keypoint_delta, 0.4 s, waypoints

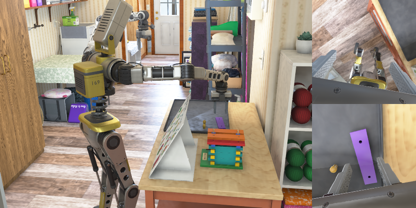R 360 716 1857, 0 100 0, 100 0 -6, 53. L -85 394 2152, 0 100 0, 57 0 -82, 110. Base. Camera 797, -1 34 94, 100 3 0

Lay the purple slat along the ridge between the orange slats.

R498562491501499500501499500 L500500500 B500500500
